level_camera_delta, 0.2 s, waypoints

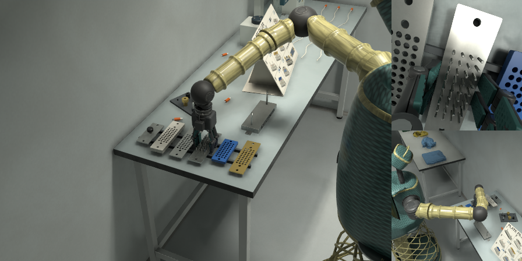R -23 1108 1454, 0 100 0, 90 0 -43, 56. Base. Camera 1140, -3 58 81, 100 5 0

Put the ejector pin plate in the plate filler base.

R510440510499499500492 B500500500
